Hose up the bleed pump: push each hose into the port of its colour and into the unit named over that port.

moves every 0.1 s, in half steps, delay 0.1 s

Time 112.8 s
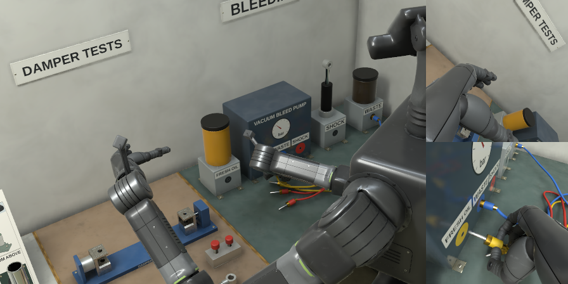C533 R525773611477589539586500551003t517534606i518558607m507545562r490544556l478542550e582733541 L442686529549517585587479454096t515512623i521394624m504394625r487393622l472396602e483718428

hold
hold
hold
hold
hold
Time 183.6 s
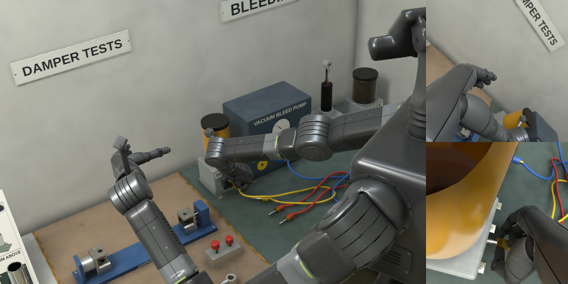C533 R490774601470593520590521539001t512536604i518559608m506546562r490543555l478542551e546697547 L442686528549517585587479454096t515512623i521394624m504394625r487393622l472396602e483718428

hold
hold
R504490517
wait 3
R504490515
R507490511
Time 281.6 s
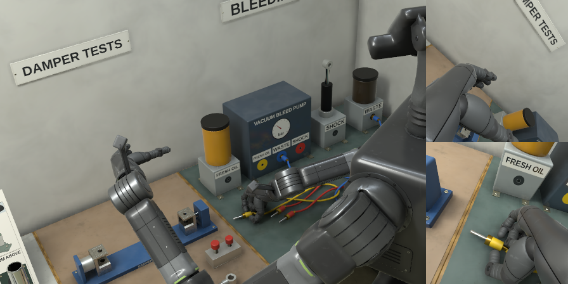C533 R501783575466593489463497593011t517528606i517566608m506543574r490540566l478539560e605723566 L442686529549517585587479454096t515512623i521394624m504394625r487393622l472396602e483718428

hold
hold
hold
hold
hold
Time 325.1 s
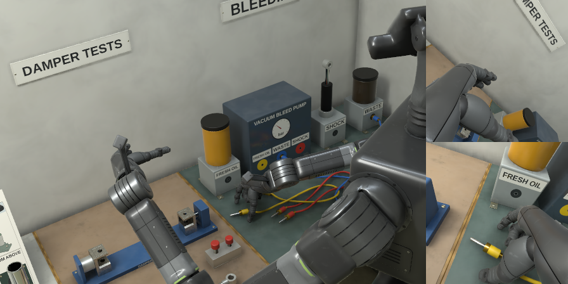C533 R498778579466593489463497593051t515501625i515592626m507543574r490540566l478539559e602721568 L442686529549517585587479454096t515512623i521394624m504394625r487393622l472396602e483718428

hold
hold
Rt501500499
hold
hold
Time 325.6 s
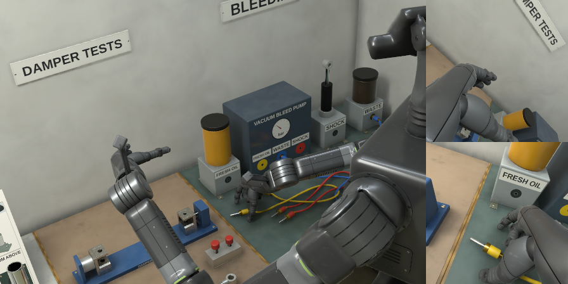C533 R498778579466593489463497593051t515502624i515592626m507543574r490540566l478539559e602721568 L442686529549517585587479454096t515512623i521394624m504394625r487393622l472396602e483718428

Rt499500500
hold
hold
hold
hold
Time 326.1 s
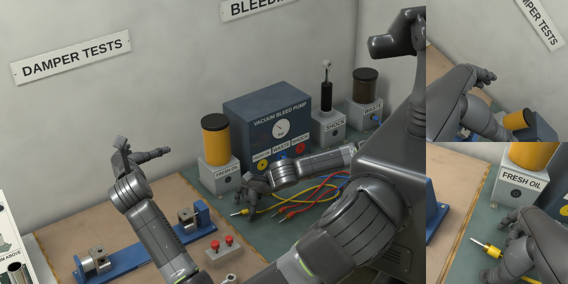C533 R498778579466593489463497593051t515502624i515592626m507543574r490540566l478539559e602721568 L442686529549517585587479454096t515512623i521394624m504394625r487393622l472396602e483718428

hold
hold
hold
hold
hold
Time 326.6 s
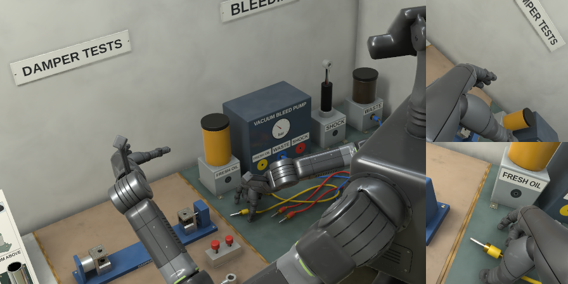C533 R498778579466593489463497593051t515502624i515592626m507543574r490540566l478539559e602721568 L442686529549517585587479454096t515512623i521394624m504394625r487393622l472396602e483718428

hold
hold
hold
hold
hold
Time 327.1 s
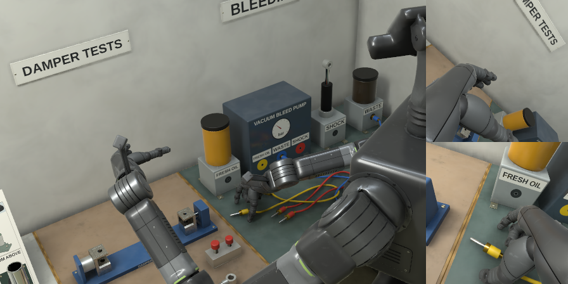C533 R498778579466593489463497593051t515502624i515592626m507543574r490540566l478539559e602721568 L442686529549517585587479454096t515512623i521394624m504394625r487393622l472396602e483718428

hold
hold
hold
hold
hold
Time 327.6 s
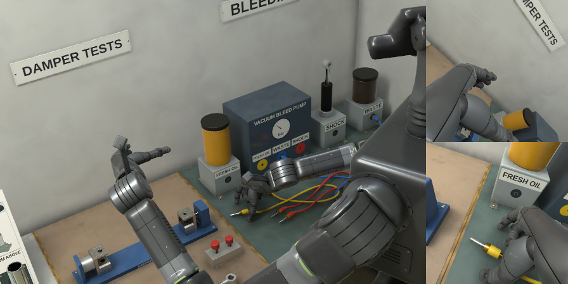C533 R498778579466593489463497593051t515502624i515592626m507543574r490540566l478539559e602721568 L442686529549517585587479454096t515512623i521394624m504394625r487393622l472396602e483718428

hold
hold
hold
hold
hold
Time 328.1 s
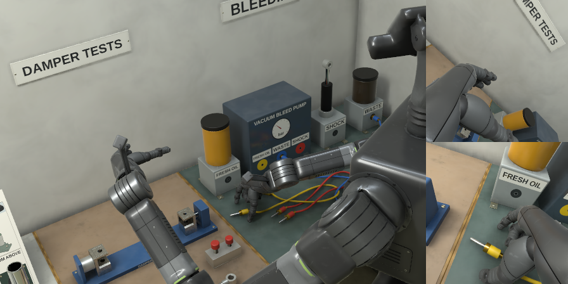C533 R498778579466593489463497593051t515502624i515592626m507543574r490540566l478539559e602721568 L442686529549517585587479454096t515512623i521394624m504394625r487393622l472396602e483718428

hold
hold
hold
hold
hold
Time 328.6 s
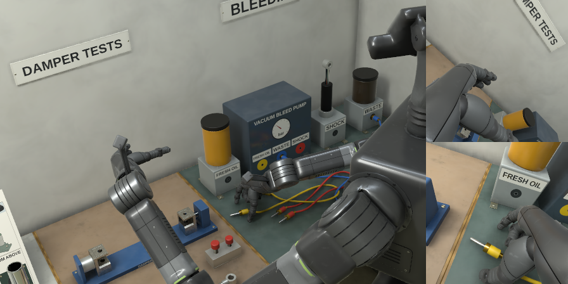C533 R498778579466593489463497593051t515502624i515592626m507543574r490540566l478539559e602721568 L442686529549517585587479454096t515512623i521394624m504394625r487393622l472396602e483718428

hold
hold
hold
hold
hold
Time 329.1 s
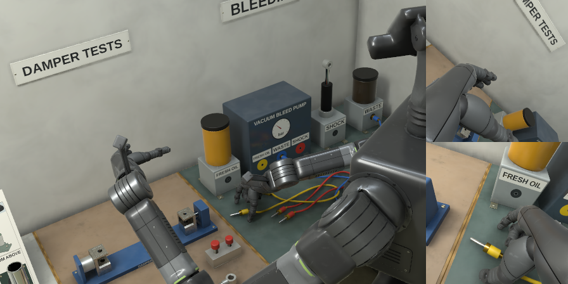C533 R498778579466593489463497593051t515502624i515592626m507543574r490540566l478539559e602721568 L442686529549517585587479454096t515512623i521394624m504394625r487393622l472396602e483718428

hold
hold
hold
hold
hold
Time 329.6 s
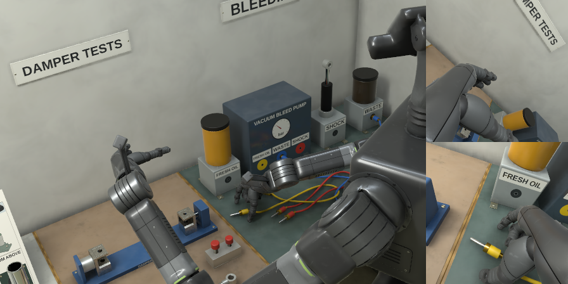C533 R498778579466593489463497593051t515502624i515592626m507543574r490540566l478539559e602721568 L442686529549517585587479454096t515512623i521394624m504394625r487393622l472396602e483718428

hold
hold
hold
hold
hold
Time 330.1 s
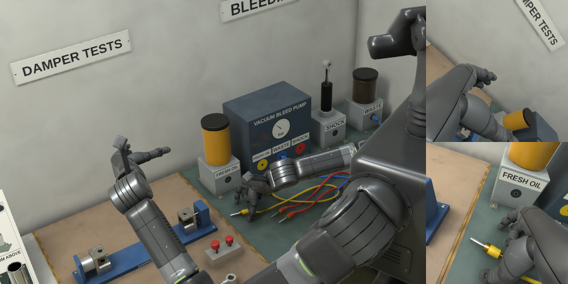C533 R498778579466593489463497593051t515502624i515592626m507543574r490540566l478539559e602721568 L442686529549517585587479454096t515512623i521394624m504394625r487393622l472396602e483718428

hold
R502498498500502500500t501501499i500498499
R502498498498502498500t501506494i500492491
R504498497498504498500t501512486i500488483
R505498495496506498500t500512484i501489484
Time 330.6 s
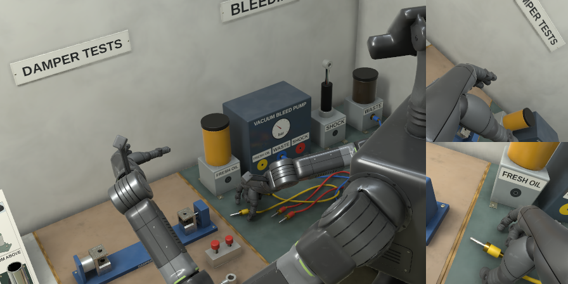C533 R498778579466594489463498593043t516506621i515585620m507543574r490540566l478539559e602721568 L442686529549517585587479454096t515512623i521394624m504394625r487393622l472396602e483718428

R505500493496508498500t500511488i501490491
R505500493496510498500t501511495i502490498
R505502495496508498500t501510499i501489500
R505502495498506498500t501509500i500495500
R504504497t500501500
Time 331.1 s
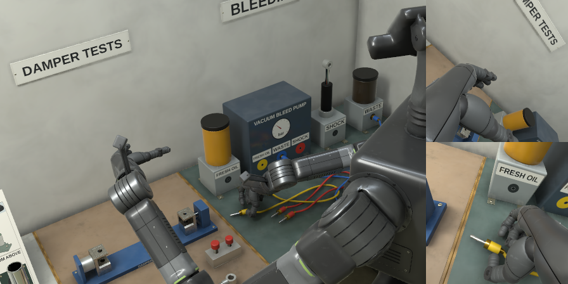C533 R499779578468594488470502595014t517526607i517567608m507543574r490540566l478539559e601722567 L442686529549517585587479454096t515512623i521394624m504394625r487393622l472396602e483718428

R502506498t500498499i501498499m500500499r500500498l501500499
R502506500i500498500m499500500r501500500l501500500
R502506500t500503500
R502506498t500501500i500499500
R502506498t501504499i501496498m500500498r499500498l500500499
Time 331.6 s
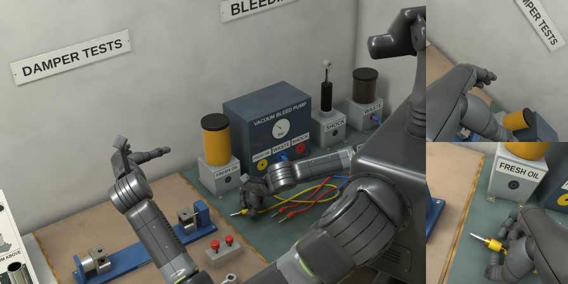C533 R499781577468594489470502596013t517526606i517566608m506543574r491540566l479539559e601723566 L442686529549517585587479454096t515512623i521394624m504394625r487393622l472396602e483718428

R500506500t500501500i500499500m500500501r499500500l500500501
R502506500t500502499i500498499m501500500r500500499l500499500
R502506498t500501501i499502501m500500502r500500501l500500501
R502504498
hold
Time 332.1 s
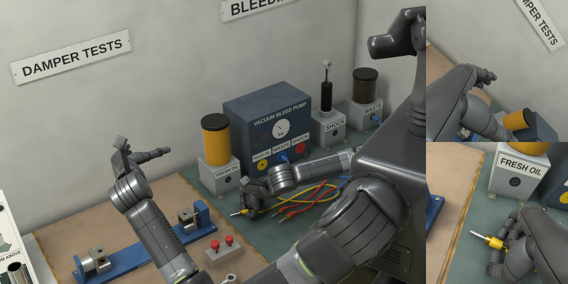C533 R499783577468594489470501596010t517529607i517565608m506543574r490540566l479539559e601723565 L442686529549517585587479454096t515512623i521394624m504394625r487393622l472396602e483718428

R500500500
hold
hold
hold
hold
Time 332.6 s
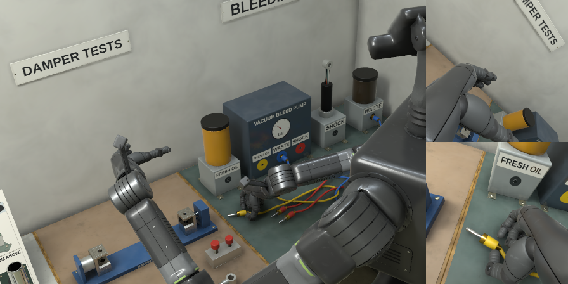C533 R499783577468594489470501595011t517529607i517566608m506543575r490540566l479539560e600723565 L442686529549517585587479454096t515512623i521394624m504394625r487393622l472396602e483718428

R502498498
hold
hold
hold
hold
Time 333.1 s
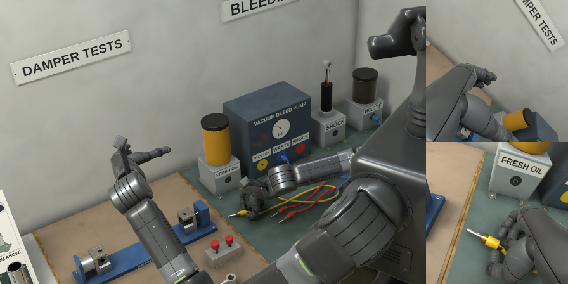C533 R499783577468594489470501595011t517529607i517566608m506543575r490540566l479539560e601724565 L442686529549517585587479454096t515512623i521394624m504394625r487393622l472396602e483718428

hold
hold
hold
hold
hold
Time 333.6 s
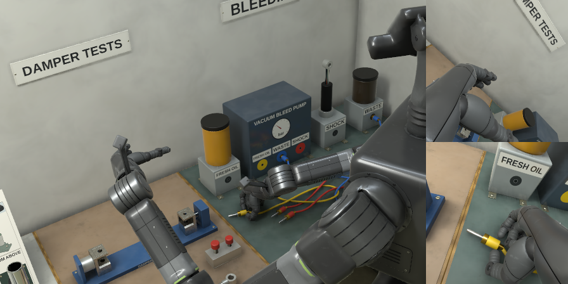C533 R499783577468594489470501595011t517529607i517566608m506543575r490540566l479539560e601724565 L442686529549517585587479454096t515512623i521394624m504394625r487393622l472396602e483718428

hold
hold
hold
hold
hold
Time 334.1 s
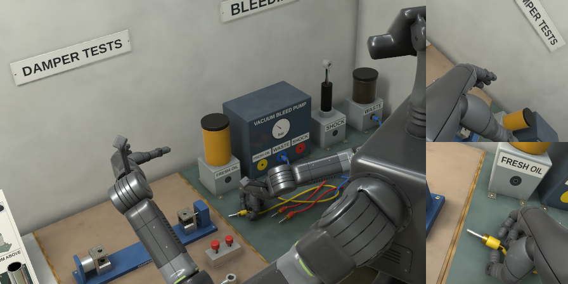C533 R499783577468594489470501596011t517529607i517566608m506543575r490540566l479539560e601724565 L442686529549517585587479454096t515512623i521394624m504394625r487393622l472396602e483718428

hold
hold
hold
hold
hold
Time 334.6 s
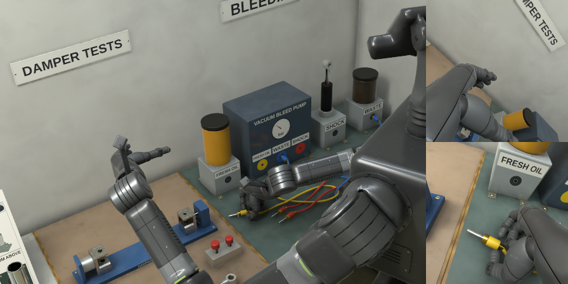C533 R499783577468594489470501596011t517529607i517566608m506543575r490540566l479539560e601724565 L442686529549517585587479454096t515512623i521394624m504394625r487393622l472396602e483718428

hold
hold
hold
hold
hold
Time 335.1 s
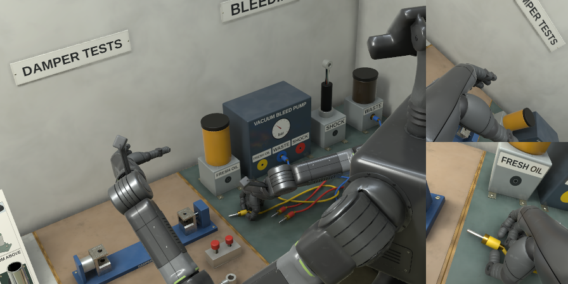C533 R499783577468594489470501595011t517529607i517566608m506543575r490540566l479539560e601724565 L442686529549517585587479454096t515512623i521394624m504394625r487393622l472396602e483718428

hold
hold
hold
hold
hold
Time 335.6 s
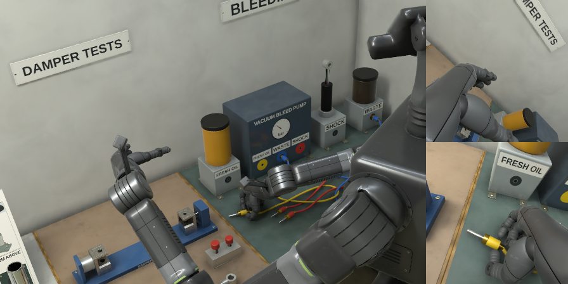C533 R499783577468594489470501595011t517529607i517566608m506543575r490540566l479539560e601724565 L442686529549517585587479454096t515512623i521394624m504394625r487393622l472396602e483718428

hold
hold
hold
hold
hold
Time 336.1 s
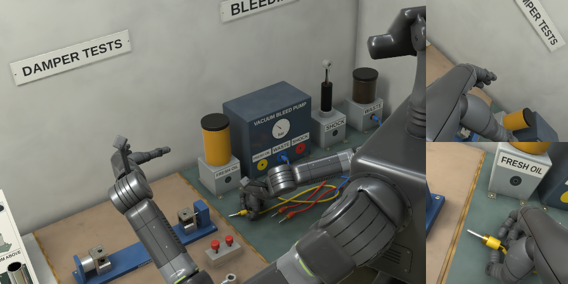C533 R499783577468594489470501595011t517529607i517566608m506543575r490540566l479539560e601724565 L442686529549517585587479454096t515512623i521394624m504394625r487393622l472396602e483718428

hold
hold
hold
hold
hold
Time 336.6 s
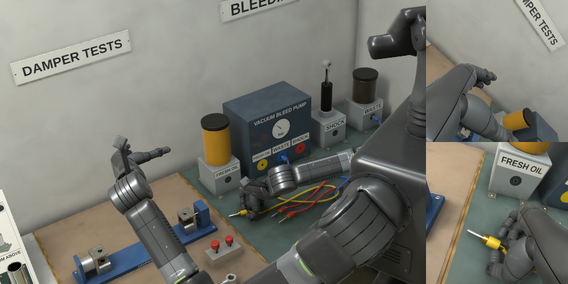C533 R499783577468594489470501595011t517529607i517566608m506543575r490540566l479539560e601724565 L442686529549517585587479454096t515512623i521394624m504394625r487393622l472396602e483718428

hold
hold
hold
hold
hold
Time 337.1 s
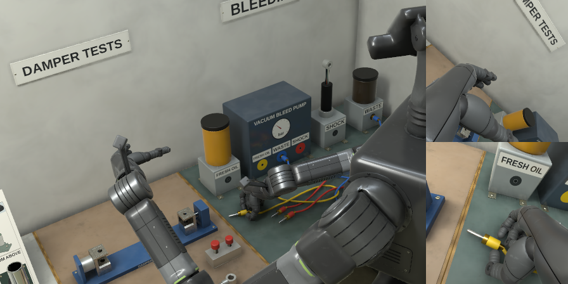C533 R499783577468594489470501596011t517529607i517566608m506543575r490540566l479539560e601724565 L442686529549517585587479454096t515512623i521394624m504394625r487393622l472396602e483718428

hold
hold
hold
hold
hold
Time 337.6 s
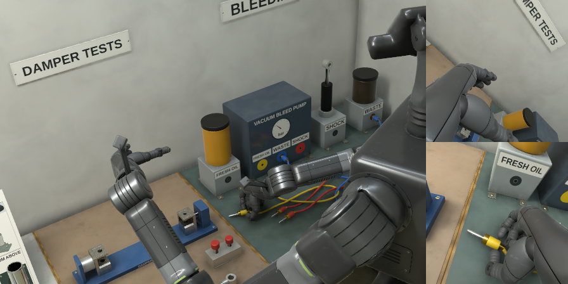C533 R499783577468594489470501595011t517529607i517566608m506543575r490540566l479539560e601724565 L442686529549517585587479454096t515512623i521394624m504394625r487393622l472396602e483718428

hold
hold
hold
hold
hold
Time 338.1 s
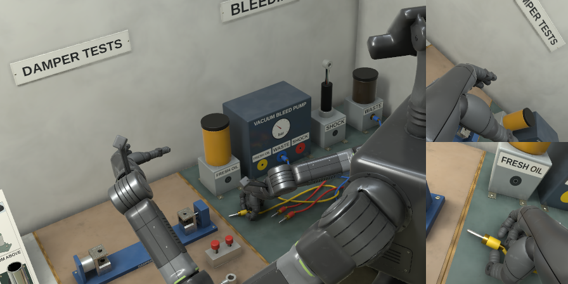C533 R499783577468594489470501595011t517529607i517566608m506543575r490540566l479539560e601724565 L442686529549517585587479454096t515512623i521394624m504394625r487393622l472396602e483718428

hold
hold
hold
hold
hold
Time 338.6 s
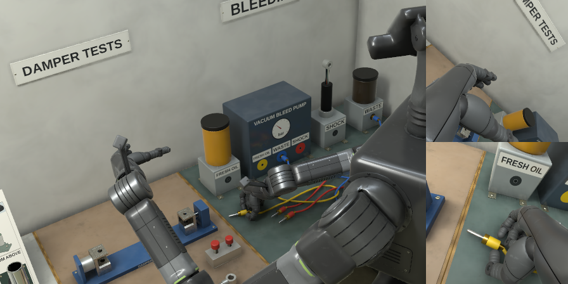C533 R499783577468594489470501595011t517529607i517566608m506543575r490540566l479539560e601724565 L442686529549517585587479454096t515512623i521394624m504394625r487393622l472396602e483718428

hold
hold
hold
hold
hold
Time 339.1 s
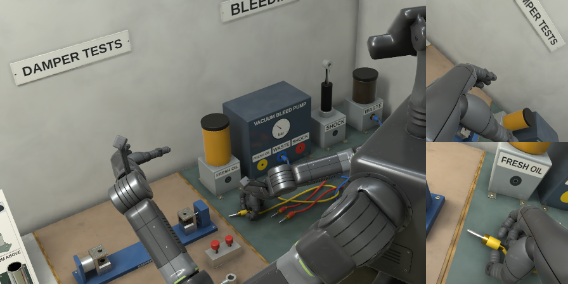C533 R499783577468594489470501595011t517529607i517566608m506543575r490540566l479539560e601724565 L442686529549517585587479454096t515512623i521394624m504394625r487393622l472396602e483718428

hold
hold
hold
hold
hold
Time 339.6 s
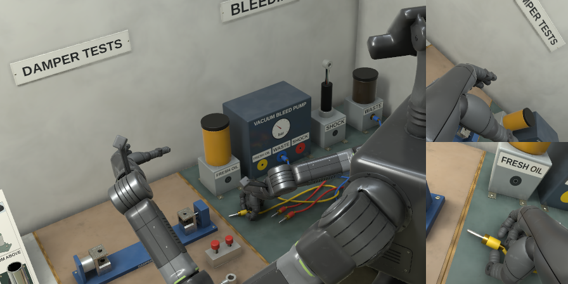C533 R499783577468594489470501596011t517529607i517566608m506543575r490540566l479539560e601724565 L442686529549517585587479454096t515512623i521394624m504394625r487393622l472396602e483718428

hold
hold
hold
hold
hold
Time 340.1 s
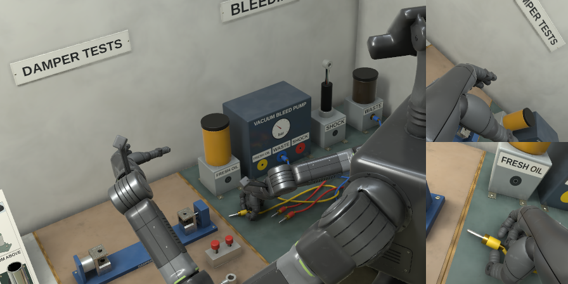C533 R499783577468594489470501595011t517529607i517566608m506543575r490540566l479539560e601724565 L442686529549517585587479454096t515512623i521394624m504394625r487393622l472396602e483718428

hold
hold
hold
hold
hold
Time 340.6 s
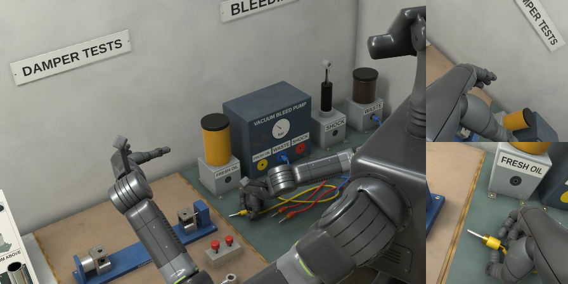C533 R499783577468594489470501595011t517529607i517566608m506543575r490540566l479539560e601724565 L442686529549517585587479454096t515512623i521394624m504394625r487393622l472396602e483718428

hold
hold
hold
hold
hold
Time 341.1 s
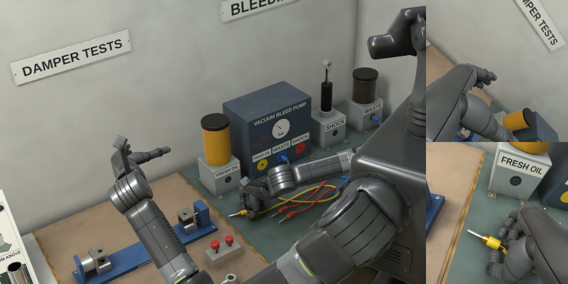C533 R499783577468594489470501595011t517529607i517566608m506543575r490540566l479539560e601724565 L442686529549517585587479454096t515512623i521394624m504394625r487393622l472396602e483718428

hold
hold
hold
hold
hold
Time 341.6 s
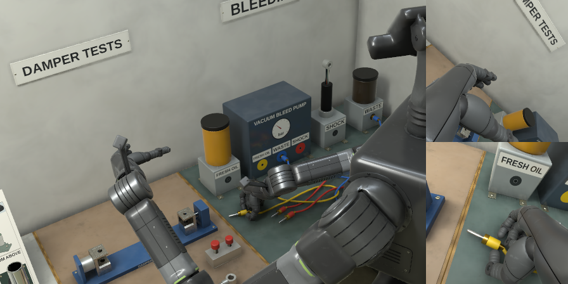C533 R499783577468594489470501595011t517529607i517566608m506543575r490540566l479539560e601724565 L442686529549517585587479454096t515512623i521394624m504394625r487393622l472396602e483718428

hold
hold
hold
hold
hold
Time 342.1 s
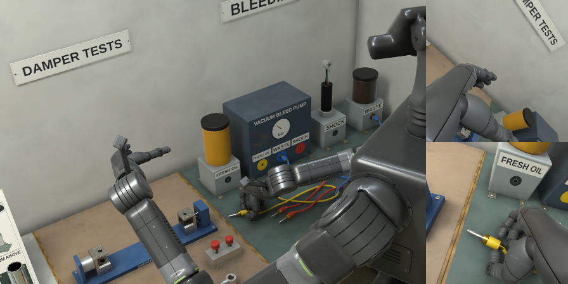C533 R499783577468594489470501595011t517529607i517566608m506543575r490540566l479539560e601724565 L442686529549517585587479454096t515512623i521394624m504394625r487393622l472396602e483718428

hold
hold
hold
hold
hold
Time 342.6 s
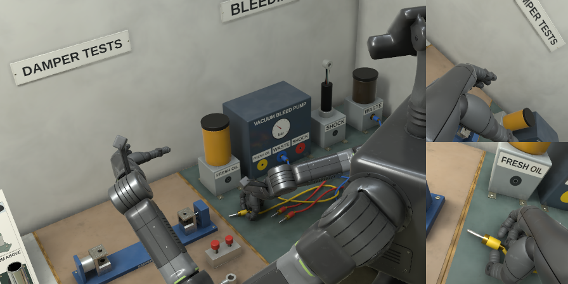C533 R499783577468594489470501595011t517529607i517566608m506543575r490540566l479539560e601724565 L442686529549517585587479454096t515512623i521394624m504394625r487393622l472396602e483718428

hold
hold
hold
hold
hold
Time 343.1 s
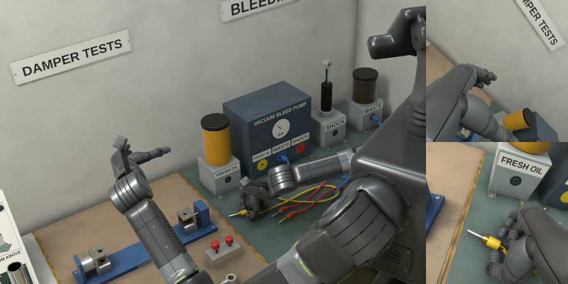C533 R499783577468594489470501595011t517529607i517566608m506543575r490540566l479539560e601724565 L442686529549517585587479454096t515512623i521394624m504394625r487393622l472396602e483718428

hold
hold
hold
hold
hold
